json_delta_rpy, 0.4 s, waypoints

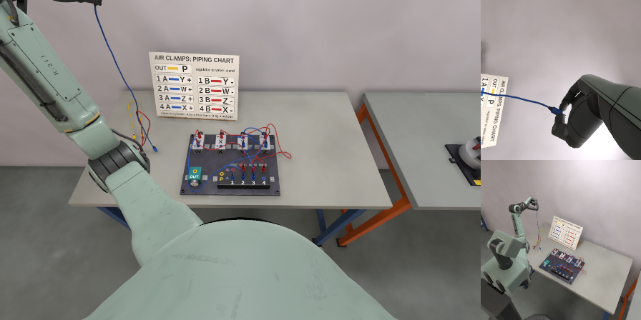R 702 330 621, 68 -57 -47, 72 64 26, 1, tips 23 41 129, 24 68 131, 8 54 75, -13 51 67. Base. Head 0 56. Camera 101 0 811, 56 0 -83, 0 -100 0

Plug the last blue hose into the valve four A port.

{"arm": {"position": {"x": -0.7, "y": 0.1, "z": 3.3}, "rotation": {"roll": 0.0, "pitch": -0.1, "yaw": 0.0}, "thumb": {"thumb_x": -0.8, "thumb_y": 5.0, "thumb_z": -2.0}, "index": {"index_x": 1.0, "index_y": -5.5, "index_z": -3.3}, "middle": {"middle_x": 0.0, "middle_y": 0.0, "middle_z": 0.6}, "ring": {"ring_x": 0.0, "ring_y": -0.2, "ring_z": 0.4}}}
